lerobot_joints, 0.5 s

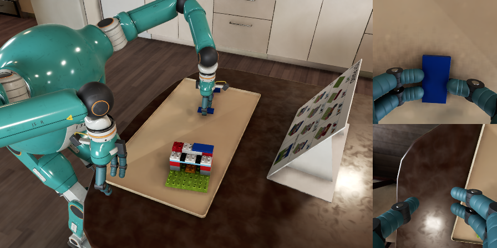R joints 131 91 -85 117 109 -91 -49, 454 -272 154, 0 -1 -100, -24 97 -1, 41, tips 0 -29 145, 12 29 147, -12 29 147. L joints 128 86 -108 116 -84 67 -23, 473 290 8, 0 1 -100, 25 -97 -1, 25, tips 0 22 130, 12 -20 131, -12 -20 131. Torso joints 325. Base. Camera 832 -648 722, -34 71 -62, 90 43 0
{"right_j1.pos": 131.5, "right_j2.pos": 91.0, "right_j3.pos": -85.2, "right_j4.pos": 117.5, "right_j5.pos": 108.5, "right_j6.pos": -90.8, "right_j7.pos": -48.9, "right_grip.pos": 32, "right_thumb_x.pos": 0.0, "right_thumb_y.pos": -29.3, "right_thumb_z.pos": 145.4, "right_index_x.pos": 11.5, "right_index_y.pos": 28.7, "right_index_z.pos": 147.1, "right_middle_x.pos": -11.5, "right_middle_y.pos": 28.6, "right_middle_z.pos": 147.1, "left_j1.pos": 127.9, "left_j2.pos": 86.5, "left_j3.pos": -108.4, "left_j4.pos": 116.0, "left_j5.pos": -83.6, "left_j6.pos": 67.1, "left_j7.pos": -22.7, "left_grip.pos": 20, "left_thumb_x.pos": 0.0, "left_thumb_y.pos": 22.2, "left_thumb_z.pos": 129.7, "left_index_x.pos": 11.5, "left_index_y.pos": -20.3, "left_index_z.pos": 130.6, "left_middle_x.pos": -11.5, "left_middle_y.pos": -20.3, "left_middle_z.pos": 130.5, "t1.pos": 325.2, "forward.pos": 0.0, "left.pos": 0.0, "turn_left.pos": 0.0}

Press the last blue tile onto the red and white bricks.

{"right_j1.pos": 131.5, "right_j2.pos": 91.0, "right_j3.pos": -85.2, "right_j4.pos": 117.5, "right_j5.pos": 108.5, "right_j6.pos": -90.8, "right_j7.pos": -48.9, "right_grip.pos": 32, "right_thumb_x.pos": 0.0, "right_thumb_y.pos": -29.5, "right_thumb_z.pos": 145.4, "right_index_x.pos": 11.5, "right_index_y.pos": 29.0, "right_index_z.pos": 147.0, "right_middle_x.pos": -11.5, "right_middle_y.pos": 28.4, "right_middle_z.pos": 147.2, "left_j1.pos": 130.5, "left_j2.pos": 84.2, "left_j3.pos": -105.7, "left_j4.pos": 116.1, "left_j5.pos": -80.9, "left_j6.pos": 70.7, "left_j7.pos": -20.0, "left_grip.pos": 17, "left_thumb_x.pos": 0.0, "left_thumb_y.pos": 21.2, "left_thumb_z.pos": 129.5, "left_index_x.pos": 11.5, "left_index_y.pos": -18.3, "left_index_z.pos": 129.7, "left_middle_x.pos": -11.5, "left_middle_y.pos": -18.4, "left_middle_z.pos": 129.7, "t1.pos": 325.2, "forward.pos": -0.1, "left.pos": 0.2, "turn_left.pos": 0.0}
